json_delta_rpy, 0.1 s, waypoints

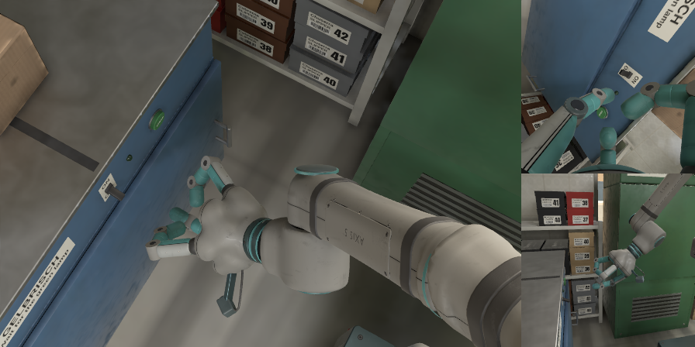R 179 580 721, 1 75 -66, 1 66 75, 18, tips 0 0 179, 25 14 132, -25 14 132. Camera -30 365 1695, 32 13 -94, 49 -87 4

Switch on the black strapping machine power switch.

{"arm": {"position": {"x": -12.1, "y": 9.3, "z": -6.0}, "rotation": {"roll": 6.2, "pitch": -0.2, "yaw": 0.1}, "thumb": {"thumb_x": 0.0, "thumb_y": 0.2, "thumb_z": -0.6}, "index": {"index_x": -0.2, "index_y": 0.0, "index_z": 0.7}, "middle": {"middle_x": -0.3, "middle_y": 0.0, "middle_z": 0.3}}}
